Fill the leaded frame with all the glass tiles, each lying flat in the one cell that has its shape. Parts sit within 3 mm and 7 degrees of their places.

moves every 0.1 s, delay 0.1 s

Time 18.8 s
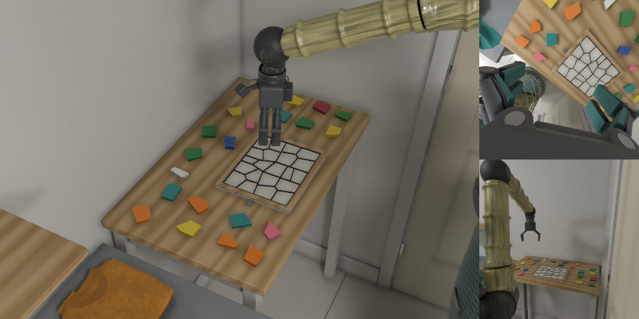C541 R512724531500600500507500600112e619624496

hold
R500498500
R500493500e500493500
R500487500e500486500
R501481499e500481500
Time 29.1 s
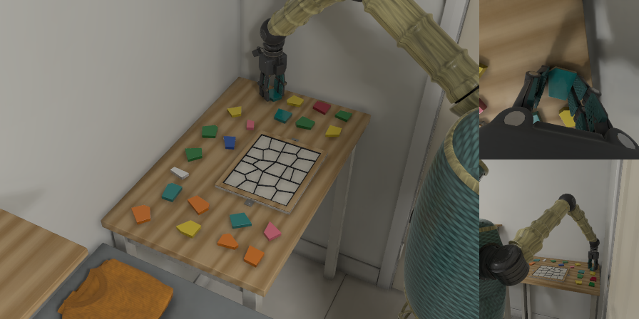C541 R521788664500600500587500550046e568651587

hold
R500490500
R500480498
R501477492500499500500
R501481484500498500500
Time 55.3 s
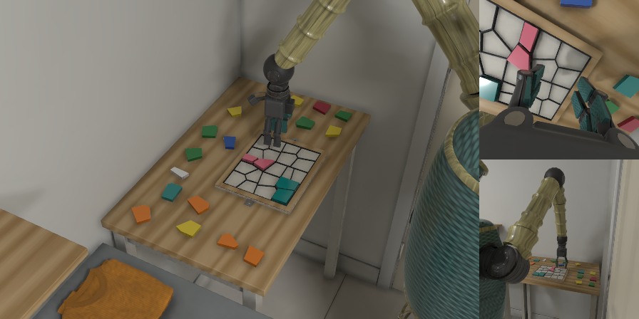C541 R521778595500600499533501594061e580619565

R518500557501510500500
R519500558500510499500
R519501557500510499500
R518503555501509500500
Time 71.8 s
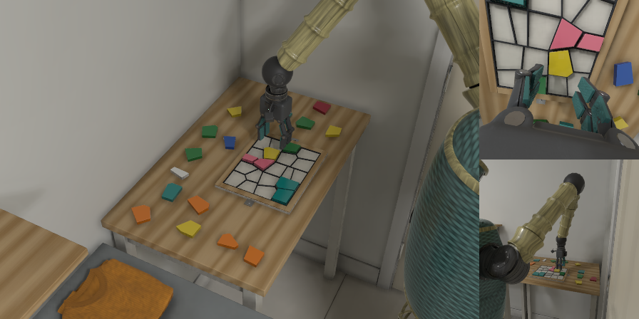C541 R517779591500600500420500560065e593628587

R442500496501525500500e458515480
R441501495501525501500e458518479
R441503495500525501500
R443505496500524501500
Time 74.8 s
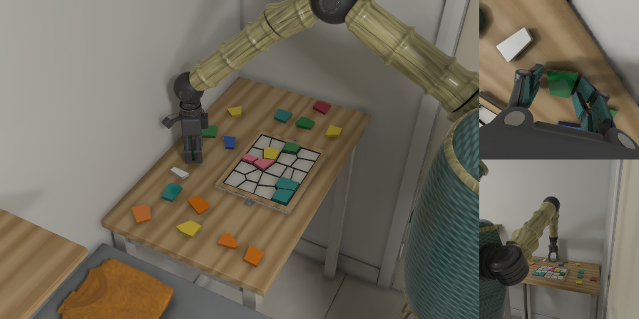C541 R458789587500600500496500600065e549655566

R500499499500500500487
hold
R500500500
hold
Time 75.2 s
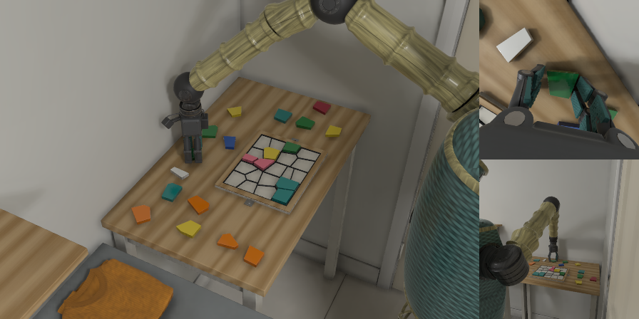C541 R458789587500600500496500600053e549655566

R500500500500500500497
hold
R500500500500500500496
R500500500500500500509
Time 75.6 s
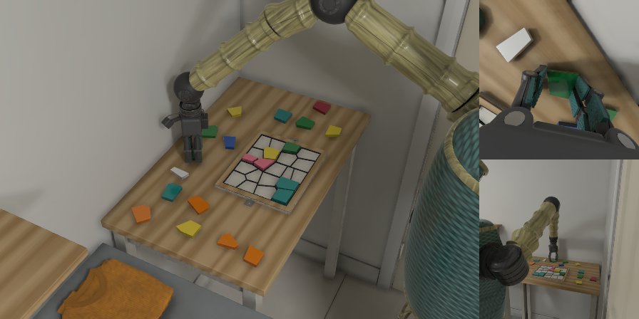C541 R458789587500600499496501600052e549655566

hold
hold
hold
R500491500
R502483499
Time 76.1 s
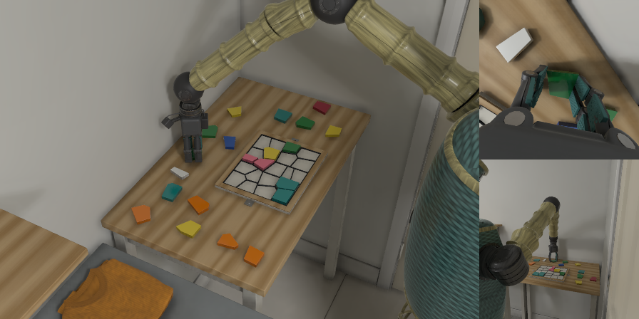C541 R458789587500600499496501600053e549655566

R510480494500502500500
R520483488500506500500
R532486482500509500500
R542490477500511499500
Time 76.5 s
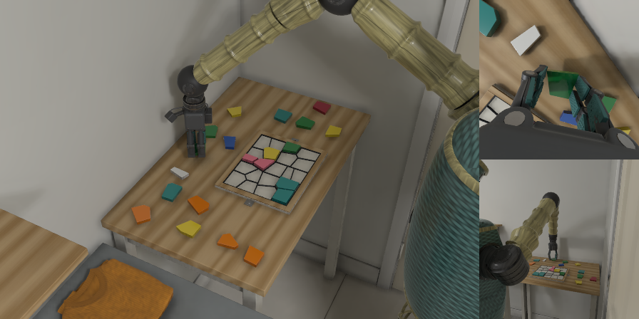C541 R463781584500600500500500600053e553647564

R550494471500514499500
R554498468500515499500
R557501468500516499500
R556503469499516499500
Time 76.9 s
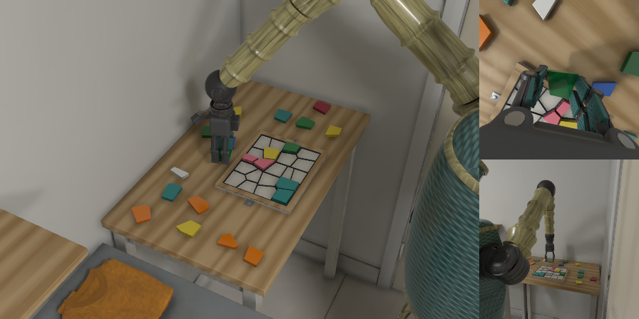C541 R484779573499600500520500598053e561630554

R552505471499514499500
R546505474500513499500
R536504479500510499500
R525503485500507499500
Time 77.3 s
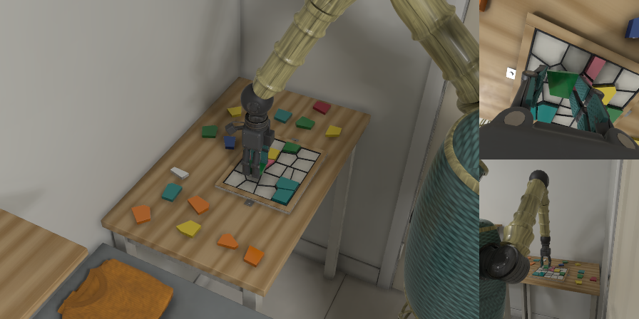C541 R507781560500600500542500591053e567619543

R512502493
hold
hold
hold
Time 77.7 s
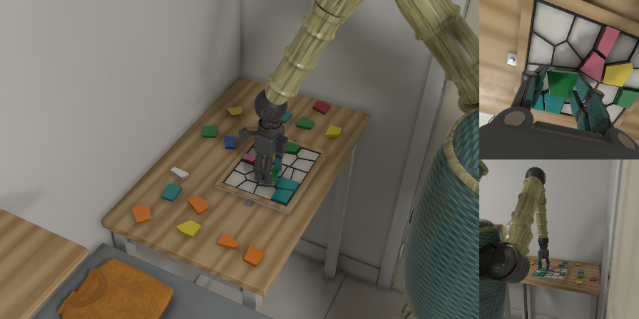C541 R514781556500600500547499588053e568617540

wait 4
R500500499
hold
hold
hold
R500503500
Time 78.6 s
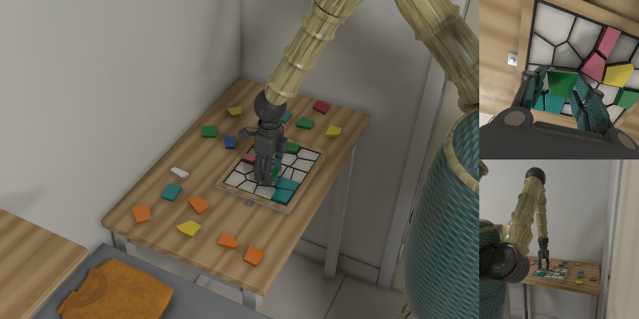C541 R513782556501600500547499588053e568617540

R501508500
R501510499500500501500
R500509499
R500506500
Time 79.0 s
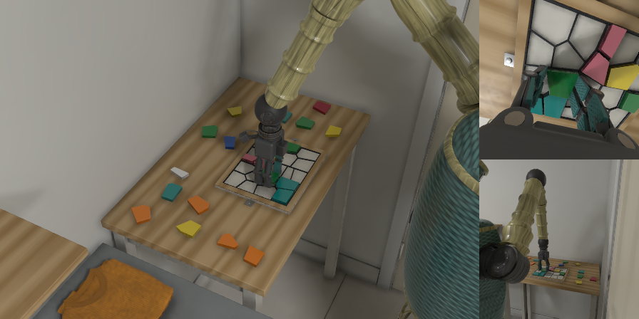C541 R514785556500600500547500588053e566619540

R500503500
hold
R500500500500500500510
R500500500500500500506
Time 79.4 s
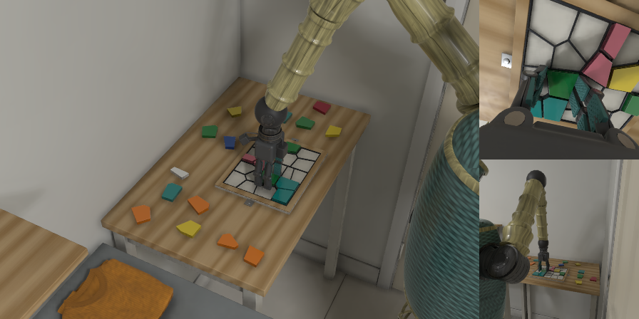C541 R514786556500600500547500588053e565620541

hold
hold
hold
hold
R500494499
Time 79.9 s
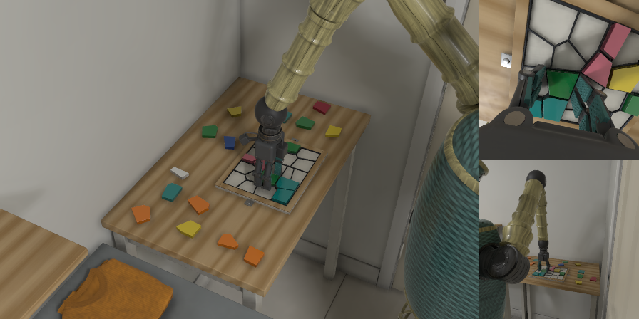C541 R514786556500600500547500588059e565620541

R499488499500499500515
R492486496500495500500
R482489491500490500500
R470492486500483499500
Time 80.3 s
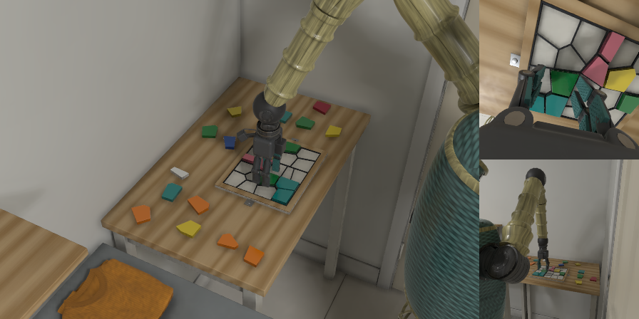C541 R511782555500600500542500591059e567618540

R460494482500476499500
R454497479500472500500e487515508
R450500477500470500500
R448504476500469500500
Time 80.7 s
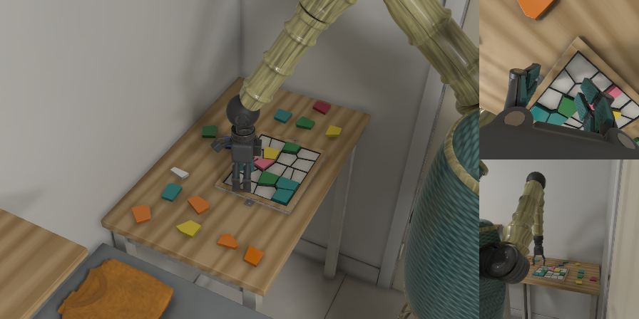C541 R493780546501600500506500600074e563622541

R447506475500469500500
R451507477499472501500
R458507481499475501500
R468506486500480501500
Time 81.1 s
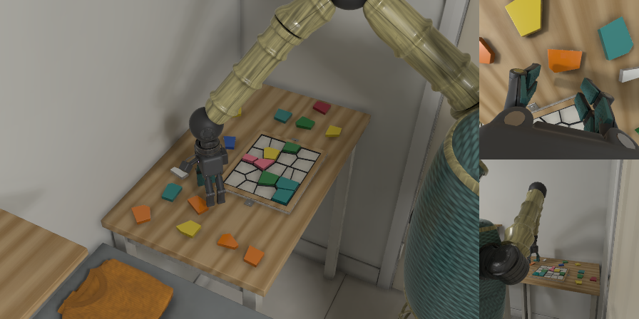C541 R471782536501600500462501592074e553634544

R478504489500487501500
R489502494500493501500
R497500498
hold
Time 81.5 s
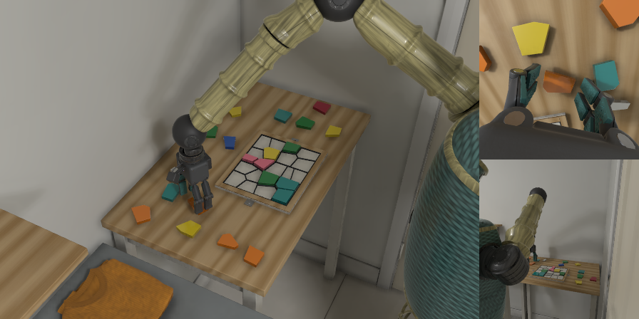C541 R463784532501600500446500584074e548642544

hold
hold
R500505500
R500510500
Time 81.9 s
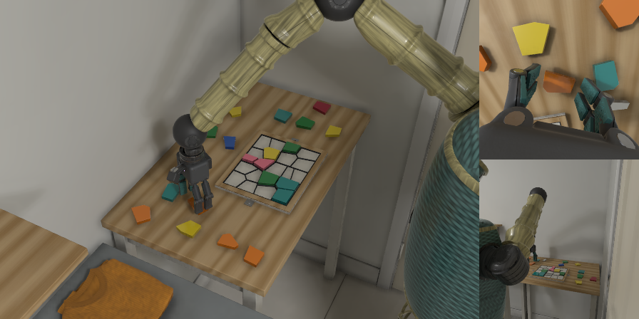C541 R463784532500600500446500584074e548641545

R500511499
R500509499
R500505500
R500503500
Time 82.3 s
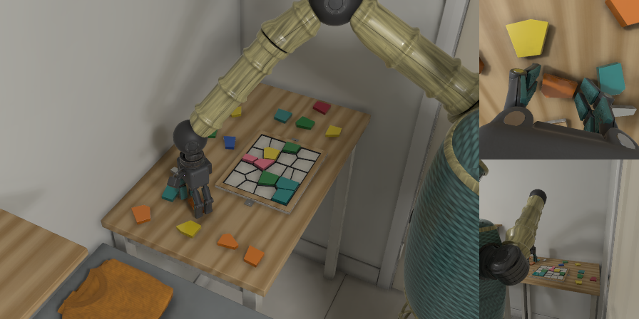C541 R463788532500600500446500584074e546644544

hold
hold
R500499500500500500487
hold
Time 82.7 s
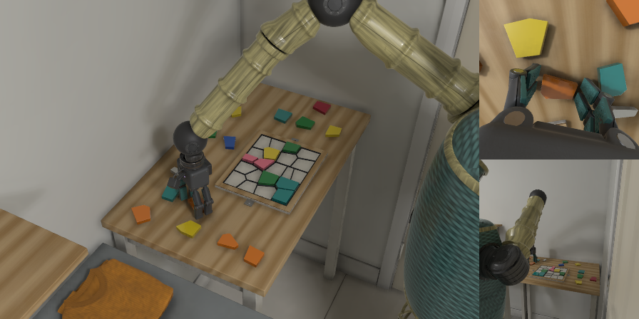C541 R463789532500600500446500584074e546644544

hold
hold
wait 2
R500491500
R501482501
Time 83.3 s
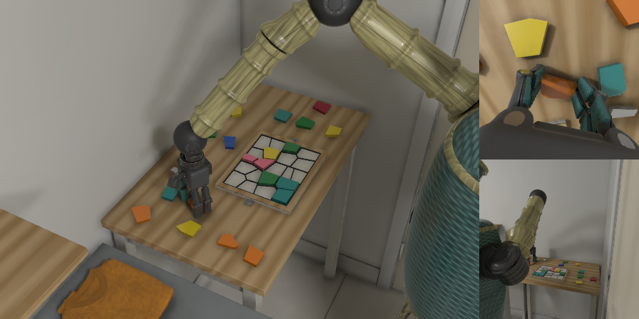C541 R463789532500600500446500584062e546644544

R506480507500503500500
R511483515500507500500
R517487525500511500500
R522490533500515500500
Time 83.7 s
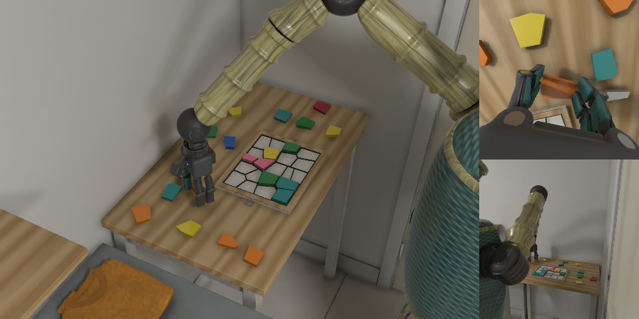C541 R466781537500600500453500588062e550639545

R528493540500518499500
R532495545500520499500
R534498549500522500500
R536499552500524500500
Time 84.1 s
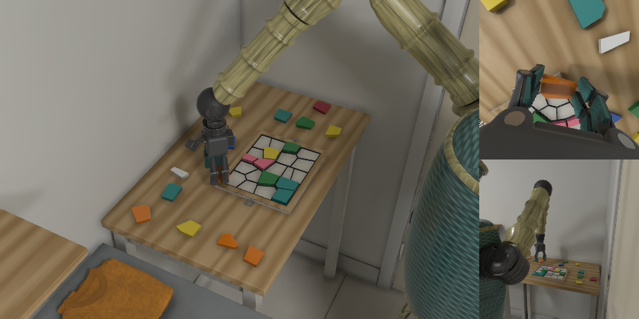C541 R479778555500600500479500598062e558632551

R537500553500524500500
R537502552500523500500e519494521
R535504550500523499500e517496520
R532505547501521499500e514499517
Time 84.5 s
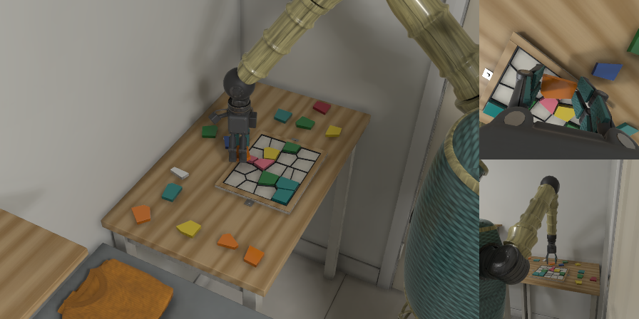C541 R495779579500600499516501599062e568627560

R528505542501519499500e511500514
R525505535500516499500e508501512
R519504527500512500500e506501509
R513503519501508500500e504501506
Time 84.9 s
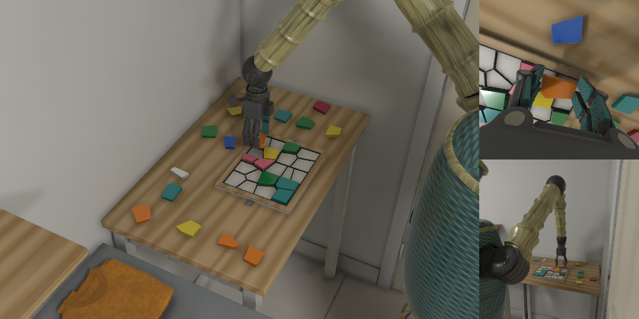C541 R507781597500600499542501591062e573627568

R507501509501504499500
hold
hold
hold
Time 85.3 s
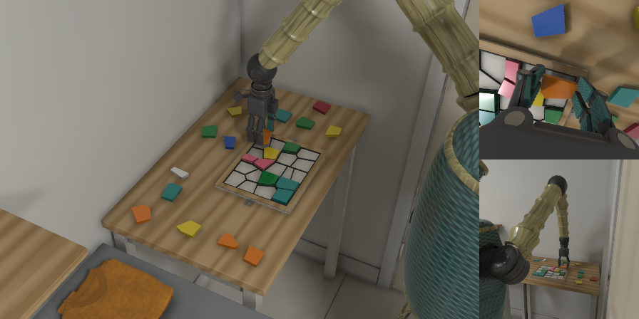C541 R509782600501600500547500588062e575628570

R500500500
hold
hold
hold
R500504500500501501500
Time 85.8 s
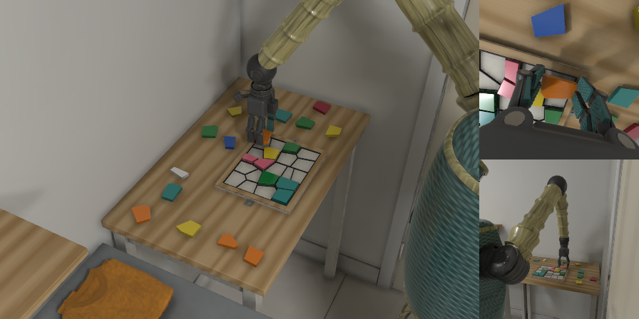C541 R509782600501600500547500588062e574628570

R500508501
R500509501
R500508500
R500506499
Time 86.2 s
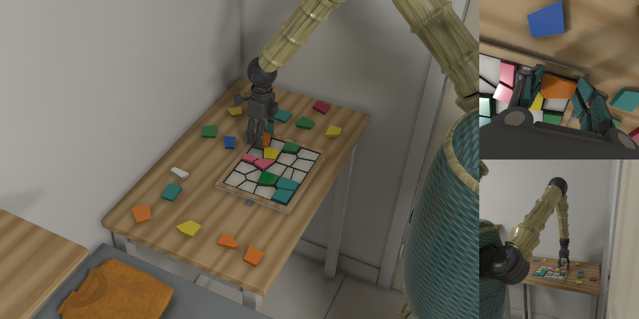C541 R509785601500600500548500588062e573629571

R500503500
R500502500
R500501500501500500506
hold
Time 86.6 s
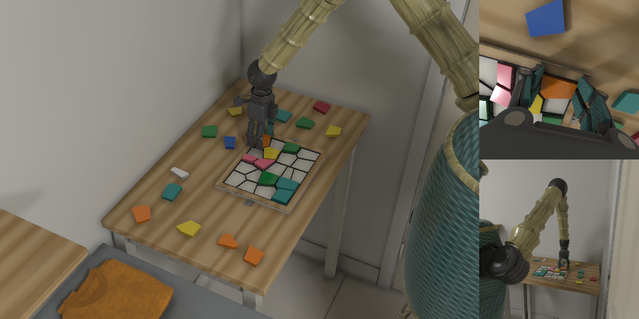C541 R509787601500600500548500588062e572631571

hold
hold
hold
hold
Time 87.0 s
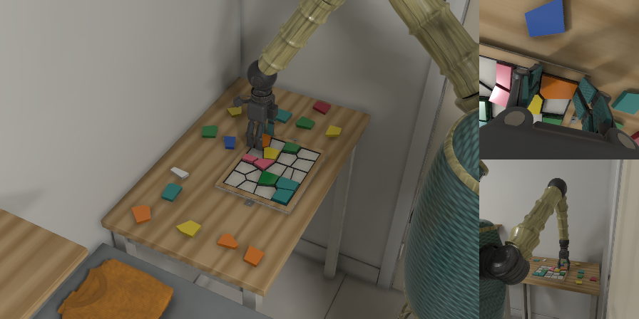C541 R509787601500600501548499588068e572630570

hold
R500493499
R501487501500500500497
R507486511500501500500
R514488523500502500500
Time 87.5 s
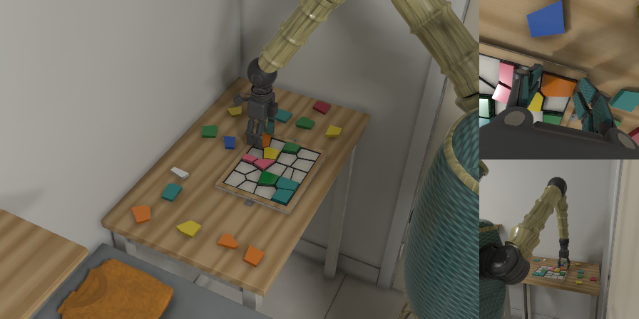C541 R510784601500600501548499588068e573629570

R521493536499504500500
R527498545499505500500
R530502550500506500500
R529505548500506500500
